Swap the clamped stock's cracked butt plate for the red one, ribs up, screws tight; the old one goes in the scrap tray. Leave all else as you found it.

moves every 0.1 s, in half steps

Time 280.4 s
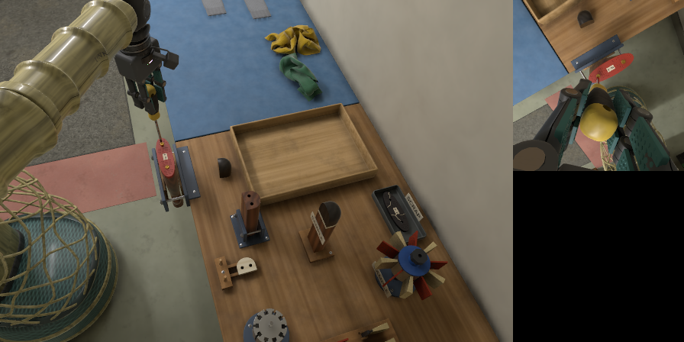C558 R447668403500600500460500408030e418592288

R500500500500394500500e521546488
R500500500500400500500
R498500501500438500500
R498500501500478500500
hold
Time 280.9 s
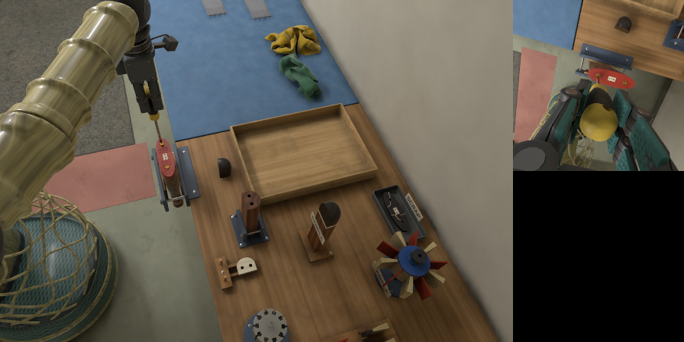C558 R447668403500600500527500404030e421600286

hold
R503502501
R503506501e504510500
R501512502
R500514500500508500500
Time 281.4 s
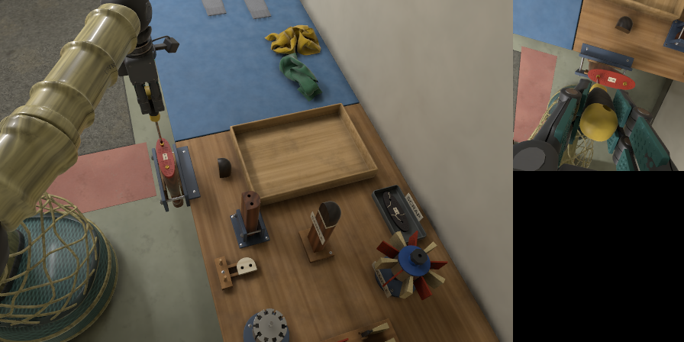C558 R447670403500600500527500404030e422601286

R500512500500544500500
R498512501500582500500e488472508
R499512503500600500500e487468510
R499512503500606500500e484464514
R498512501500610500500e482462513
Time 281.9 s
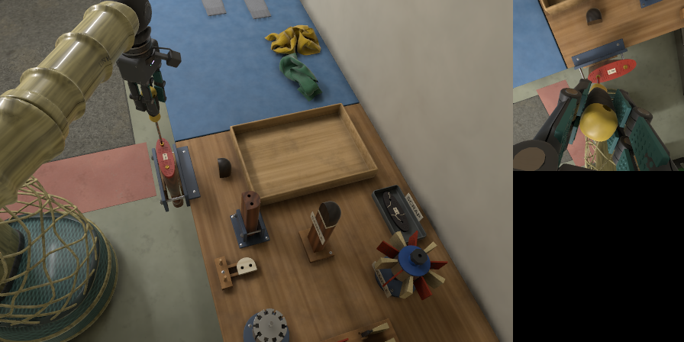C558 R447670403500600499457500410030e418593288

R498512501502610499500e480460514
R498512501502608499500e478458514
R501512502502608499500e476456520
R501512502500610500500e475454522
R500512500500612500500e472450526
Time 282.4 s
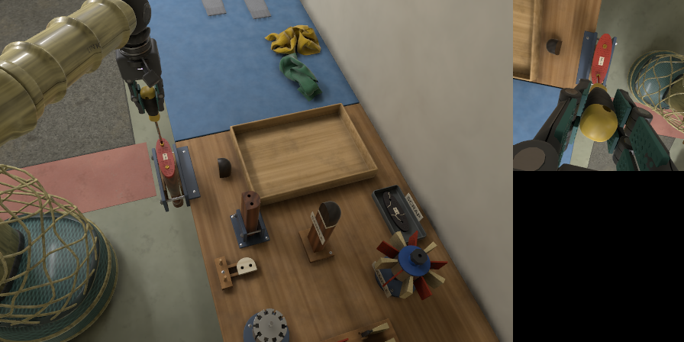C558 R447670403500600500401500489030e412580293

R497514499499614498500e468446530
R497514499499614498500e466446535
R497514499498614501500e464446541
R500514500499618503500e461444549
R497514499499620503500e459444554
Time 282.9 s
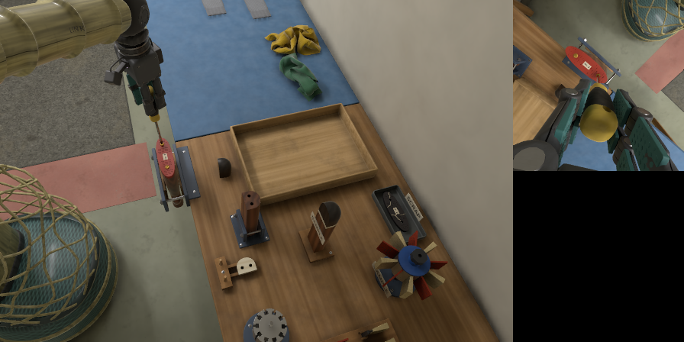C558 R446670403501600501443500582030e401565302

R496514500498620501500e455446560
R497514499498620501500e453448565
R499514498499620503500e451450571
R500514500499620503500e448452579
R500514500498620501500e445456587
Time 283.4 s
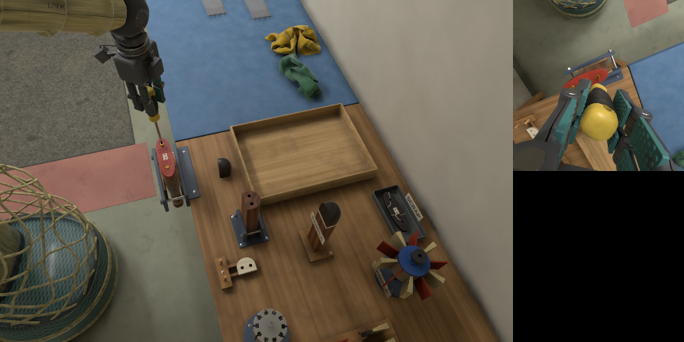C558 R446670403500600501549499587030e387550318

R499514498498620501500e443462592
R501514497498622501500e443468596
R501514497496616502500e446474597
R501514497495576502500e467488572
R498514496
